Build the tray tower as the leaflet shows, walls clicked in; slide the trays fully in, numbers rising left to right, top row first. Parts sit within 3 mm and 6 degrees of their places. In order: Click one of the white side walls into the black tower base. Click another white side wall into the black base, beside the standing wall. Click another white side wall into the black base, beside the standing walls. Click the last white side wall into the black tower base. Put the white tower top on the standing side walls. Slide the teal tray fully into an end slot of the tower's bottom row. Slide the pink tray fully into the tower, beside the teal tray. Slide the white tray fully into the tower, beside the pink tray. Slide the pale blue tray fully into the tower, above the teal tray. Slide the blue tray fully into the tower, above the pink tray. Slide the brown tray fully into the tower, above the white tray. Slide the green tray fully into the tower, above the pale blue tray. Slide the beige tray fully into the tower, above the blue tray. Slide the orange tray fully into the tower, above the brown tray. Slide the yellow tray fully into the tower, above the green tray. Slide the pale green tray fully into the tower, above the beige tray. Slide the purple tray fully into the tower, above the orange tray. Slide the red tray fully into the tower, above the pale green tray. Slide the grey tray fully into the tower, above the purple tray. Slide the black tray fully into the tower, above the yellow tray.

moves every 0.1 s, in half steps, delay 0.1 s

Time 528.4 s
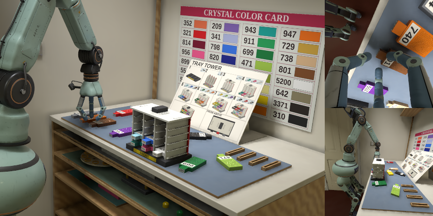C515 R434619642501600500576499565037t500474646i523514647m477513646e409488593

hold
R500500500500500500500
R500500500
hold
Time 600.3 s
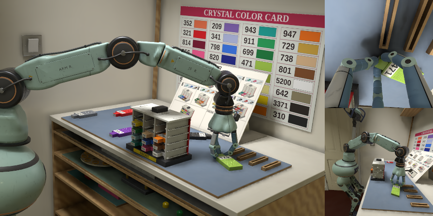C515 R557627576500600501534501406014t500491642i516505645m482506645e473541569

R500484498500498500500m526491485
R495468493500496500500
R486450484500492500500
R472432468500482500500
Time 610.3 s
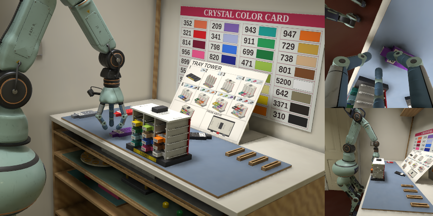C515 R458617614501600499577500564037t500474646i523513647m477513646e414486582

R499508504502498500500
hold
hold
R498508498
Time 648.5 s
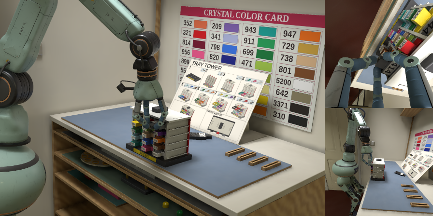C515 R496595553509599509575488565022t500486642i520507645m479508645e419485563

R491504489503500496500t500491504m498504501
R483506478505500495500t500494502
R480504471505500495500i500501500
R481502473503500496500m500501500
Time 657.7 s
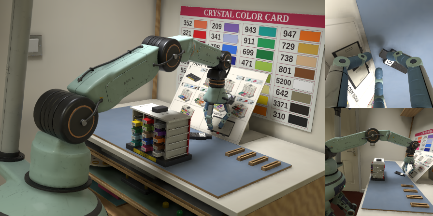C515 R556615625500600500400500499037t500474646i523513647m477513646e502539558

R507510495
R509516493
R509518493
R506516497500502500500
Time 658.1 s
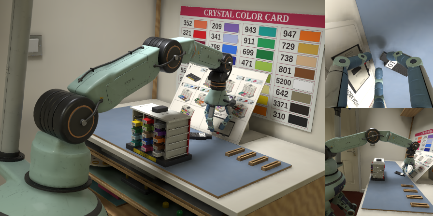C515 R557618624500600500400500498037t500474646i523513647m477513646e503540558

R502514498
hold
R500502500
hold
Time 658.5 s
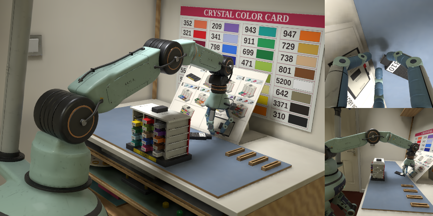C515 R558620624500600500400500499037t500474646i523513647m477513646e503541558

hold
R494506501
R487512504
R487520504
R489526505
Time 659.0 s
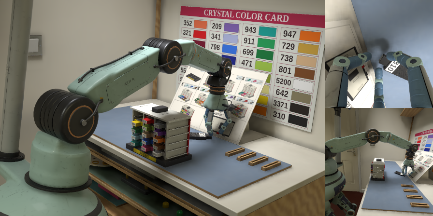C515 R556622624500600500400500499037t500474646i523513647m477513646e503541558

R492524503
R496516501
R500508500
hold
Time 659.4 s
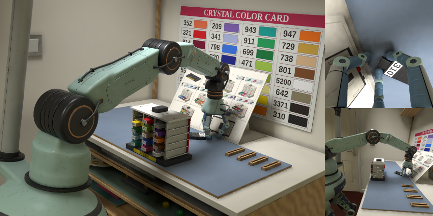C515 R555626625500600500400500499037t500474646i523513647m477513646e502541559

hold
R498502500t500505500i495497500m505498500
R494502501t500511500i489494500m510494500
R494500501t500511500i489494500m510494500
R496502501t500503500i496499499m503499500
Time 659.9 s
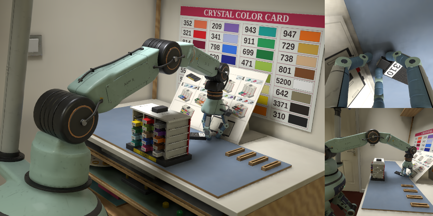C515 R554626625500600500400500499029t500479646i520511647m480511647e502541558

Rt500502498i492497495m507497496
Rt500508494i483492489m516493490
Rt500516490i474487483m524488484
Ri474488483m525489484
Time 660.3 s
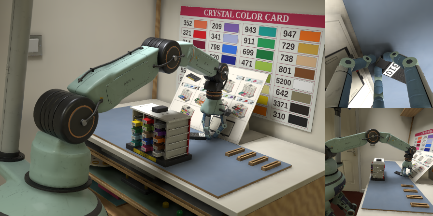C515 R554626625500600500400500499018t500486644i518507646m483507646e502541558

Rt500509495i475490485
Ri475491485
Rm524491486
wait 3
R500494500
R498484500
R493468493500504500500
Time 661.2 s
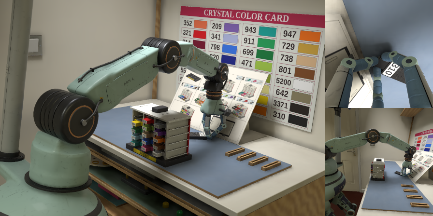C515 R554626625500600500400500499014t500490642i517505645m483505645e502540558

R484454486500512500500
R466440471500524500500
R450430455500536500500i474492485
R435420441502548500500
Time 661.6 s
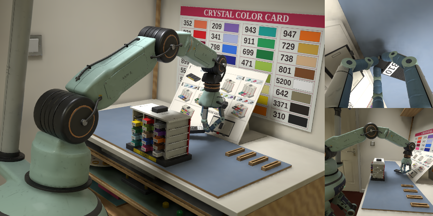C515 R550617622500600500400500509014t500491641i517505645m483505645e499529555

R426418434502554500500
R420418431502556500500
R420418431502558500500t500508496m525492486
R421420429500560502500
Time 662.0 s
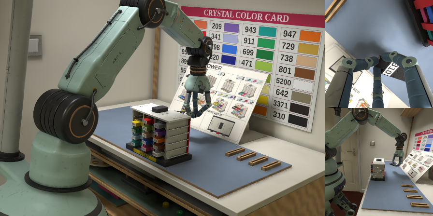C515 R534599608502600502411501546014t500491641i517505645m483505645e486504541

R417426428500560502500
R408438431502562502500
R404450433504566503500
R394462431504572503500
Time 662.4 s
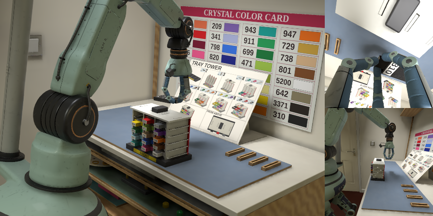C515 R516583593503600503441500581014t500491642i517505645m483505645e471487523

R390472433503574504500
R386478432505574505500
R388484435505572505500
R392498435505574505500
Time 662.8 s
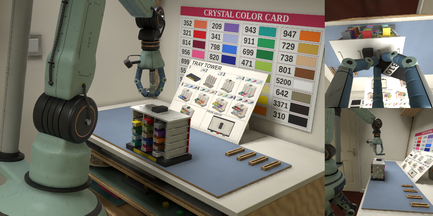C515 R492577579505600505492495600014t500491642i517505645m483505645e457479502

R399518438505572505500t500507496m526492485
R409542443505568505500
R420560449507564505500
R441562462505552505500
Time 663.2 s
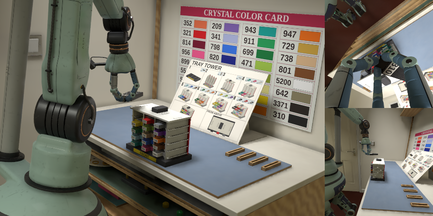C515 R470580565507600507544491590014t500491642i517505645m483506645e453478484

R461556475503536504500i473492484
R480542487502520502500
R495524495502508502500
R500510500
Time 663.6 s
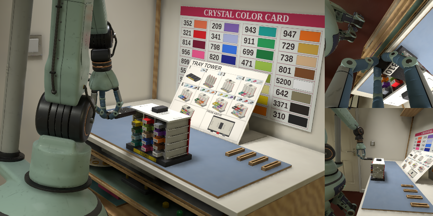C515 R460592559508599507567489573014t500491641i517505645m483506645e454478484

R500502500
hold
hold
R506502499m526493484
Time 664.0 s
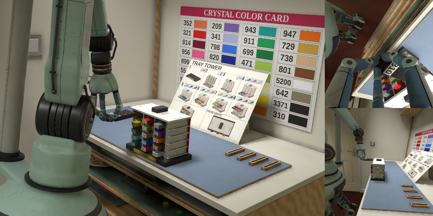C515 R460593559507599508568489572014t500491641i517505645m483506645e454478484

R512504498498498500500i473493484
R514506502
R513508508
R507506505
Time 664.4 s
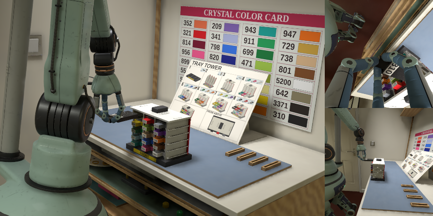C515 R463594559507600507568490573014t500491641i517505645m483506645e454478486

hold
hold
R500500500
R504502503
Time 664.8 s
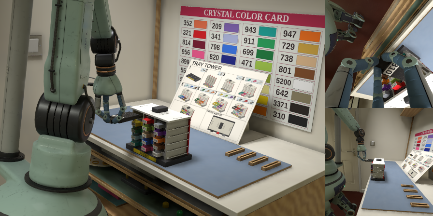C515 R463595560507599507568490573014t500491641i517505645m483506645e454478487

R510502503500500498500t500506497
R512500502
R512500500
R510500499
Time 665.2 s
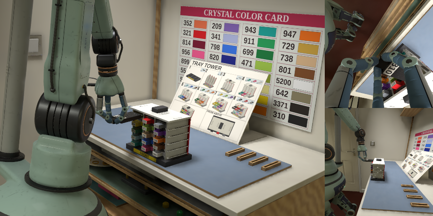C515 R465595560508599507567490573014t500491642i517505645m483506645e454478488

R510500501
R512500502
R507500505500502500500i472493484
R501500510
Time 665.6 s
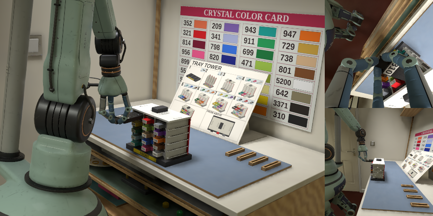C515 R468595560508599507568490573014t500491642i517505645m483506645e454478488

R499500508500502500500m526493484
hold
hold
R503500506500504500500m527493484
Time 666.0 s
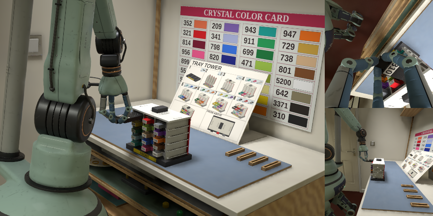C515 R467595562508599507569490572014t500491641i517505645m483506645e454478490

R504500513500506500500
R509500521502508498500
R514502528502510498500
R524502533502508498500
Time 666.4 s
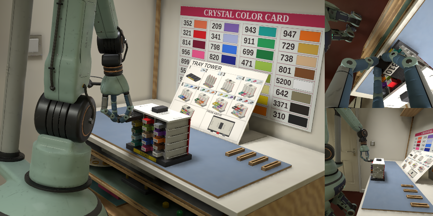C515 R469595565509599507572489568014t500491641i517505645m483506645e454478492

R530502534503506496500
R527502528
R520502517502500498500i472493483
R511500508t500505497
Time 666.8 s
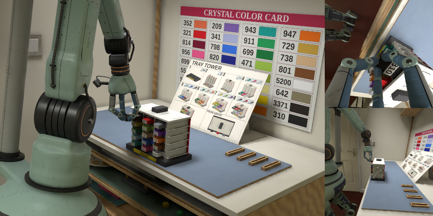C515 R475596572510599508574487566014t500491641i517506645m483506645e456479499

hold
hold
R502500502t500504498i478495488m520492488
R505500505t500501500i492498497m508498497
R505500507t500499500i501500500m499501500
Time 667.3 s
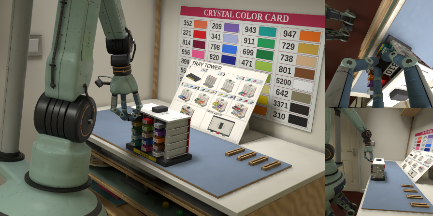C515 R476596572510599509574487566014t500491641i517505645m483506645e456479500

R505500505t500497500i503502500m498502500
R504500503t500495500i504502500m496503500
Rt500489503i504505501m495505501
R491502491502500498500t500489504i503506501m496506501
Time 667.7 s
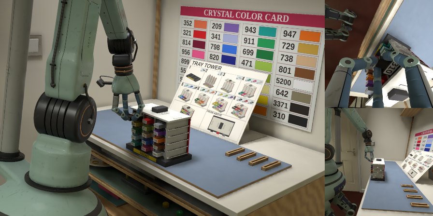C515 R477596573510599509574487566020t500488642i520507645m480507645e457479501

R481502479503500496500t500491504m498504501
R477502473503500496500t500494502
R481500475502500498500
R490500485502500498500
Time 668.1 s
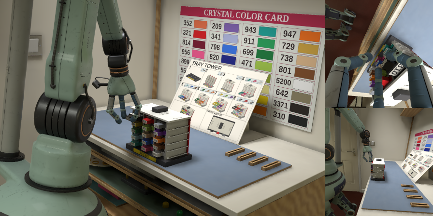C515 R474596570513599510574484565035t500476646i523512646m477513646e455478497

hold
hold
hold
R509500491
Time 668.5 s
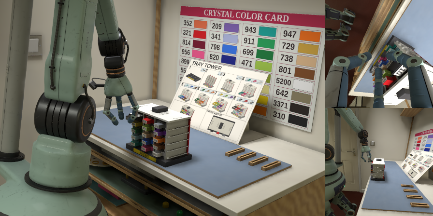C515 R473596568513598511574483565036t500474646i523513646m477513646e455478494

R518500484502500498500
R523500493
R524500505
R522500515
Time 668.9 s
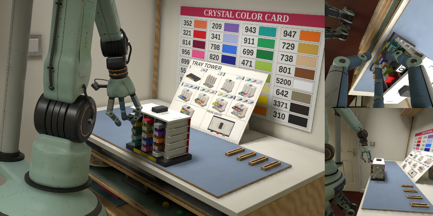C515 R476596566514598512574481565036t500474646i523513646m477513646e454478493

R520500517
R515500512
R509500507
hold
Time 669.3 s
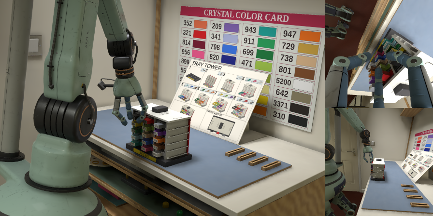C515 R480596569514598512574482565036t500474646i523513646m477513646e455478496

R502500502
hold
Ri500501500
R500500500t500493500i506505500m494504500
R497496496t500481500i518512500m482512500
R492490487i521514500m479513500
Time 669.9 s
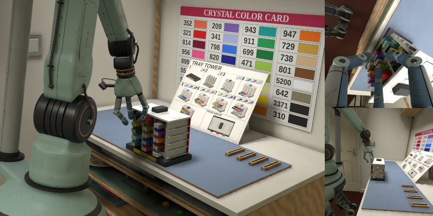C515 R480596569514598512574481565038t500473646i524513646m476513646e455478497

R491474475i519513499m482512499
R491456462i512509499m490507499
R493432449i500500501m501500500
R496416439500500498500i494496501m505497501
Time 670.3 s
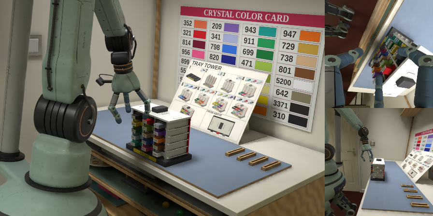C515 R479591564514598512573481565083t500455646i545527646m455526646e452478488

R500416439m506496501
R501424448
R503442462
R503464476i499499500
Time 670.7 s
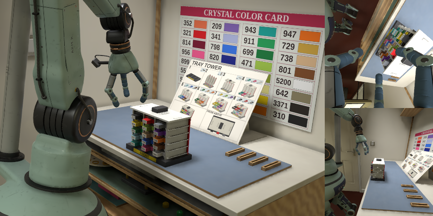C515 R478573552515598514573480565075t500455646i540523647m460523647e444481465

R502484488
R501496496
R500500500500500500500
hold
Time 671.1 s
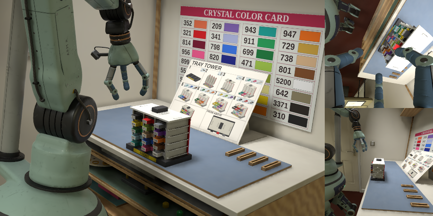C515 R478568549515598513573480565074t500455646i539523647m461523647e442482461

hold
hold
hold
hold
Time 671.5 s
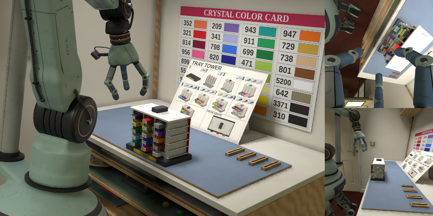C515 R478568549515598513573480565074t500455646i539523647m461523647e442482461

hold
hold
hold
hold
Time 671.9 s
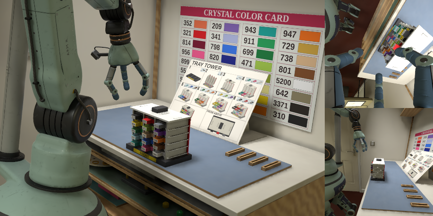C515 R478568549515598513573480565074t500455646i539523647m461523647e442482461

done
